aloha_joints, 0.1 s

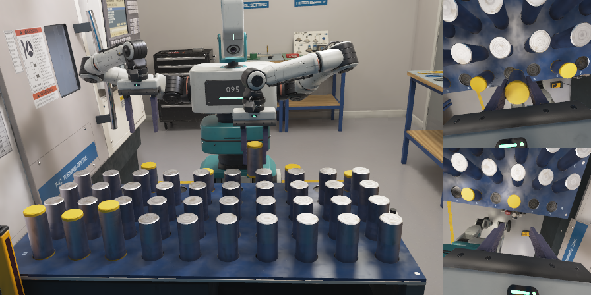R joints 136 64 -105 117 119 -104 54, 345 -289 194, 0 0 -100, 0 -100 0, 70. L joints 120 25 -108 102 -64 81 -109, 415 79 104, -1 0 -100, 0 -100 0, 50. Torso joints 383. Camera 1624 85 579, -94 -9 -34, -8 100 -4
[2.094, 0.434, -1.879, 1.788, -1.114, 1.415, -1.899, 0.39, 2.370, 1.123, -1.840, 2.039, 2.085, -1.820, 0.936, 0.54, 0.383]

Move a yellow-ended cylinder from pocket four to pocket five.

[2.108, 0.311, -1.834, 1.692, -1.069, 1.437, -1.862, 0.28, 2.370, 1.126, -1.841, 2.046, 2.084, -1.817, 0.939, 0.54, 0.384]
